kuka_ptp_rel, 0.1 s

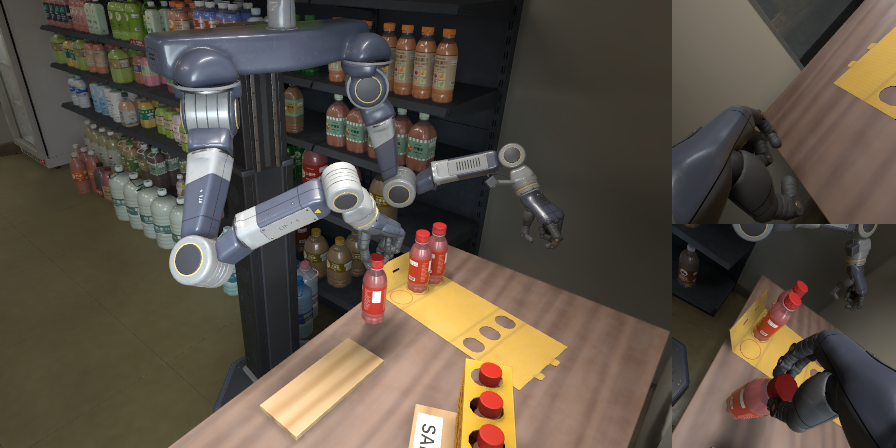R joints 33 42 -66 106 68 -89 -37, 371 -10 185, 0 0 -100, -5 100 0, 22, tips 15 28 124, 24 65 125, 7 67 125, -10 43 56, -22 42 51. L joints 53 24 -13 84 40 -75 -48, 503 434 112, 17 -3 -99, -97 16 -17, 22, tips 16 -21 107, 17 -73 107, 6 -43 74, -10 -40 66, -22 -39 60. Torso joints 629. Base. Camera 971 -605 735, -68 55 -48, 63 78 1

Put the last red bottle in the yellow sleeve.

R: PTP_REL {A1 -4.93, A2 2.40, A3 0.66, A4 -3.79, A5 3.31, A6 -0.43, A7 -4.53}
R: GRIP(7.5)
L: GRIP(21.8)
